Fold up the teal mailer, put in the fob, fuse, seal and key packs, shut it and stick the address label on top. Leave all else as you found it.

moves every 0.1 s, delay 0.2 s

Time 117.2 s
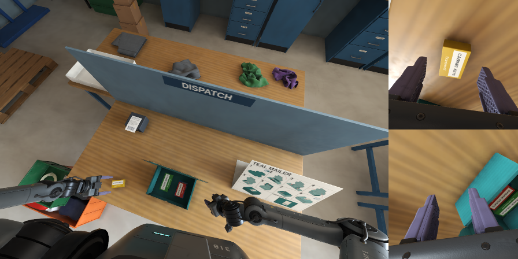C569 R518702223468594511414476455044e619618205 L368717241534594503490501599073e348575231 E510569

L501500501
hold
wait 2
L509512502500498500500
L517524504500495500500
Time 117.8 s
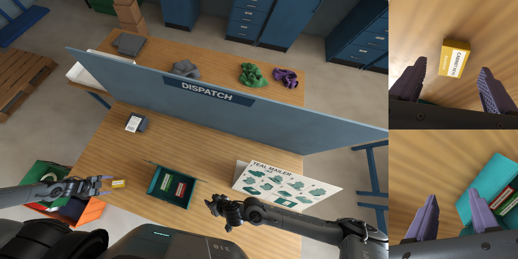C569 R518702223468594511414476455044e619618205 L368717242534594503490500599073e348575231 E510569

L517527502
L510523501
L504513502
L502504501
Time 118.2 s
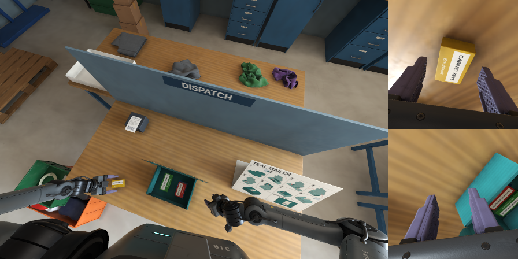C569 R518702223468594511414476455044e619618205 L373724242534594505485501599073e348584224 E510569

hold
L500500500500499500460
L500500500500499500460
L500500500500500500460
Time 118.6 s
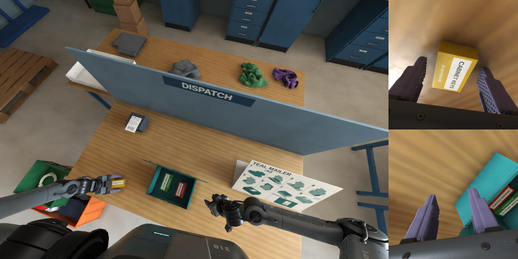C569 R518702223468594511414476455044e619618205 L375728243534594505485500599073e349588222 E510569

hold
L500500500500500500460
L500500500500500500460
L500500500500500500490
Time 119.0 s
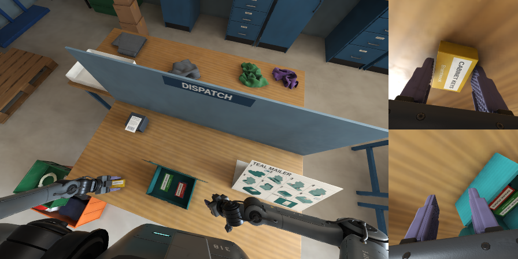C569 R518702223468594511414476455044e619618205 L375728243534594505485500599047e349588222 E510569

L500500500500500500490
L500498500500500500490
L500491500
L499482500
L499470500
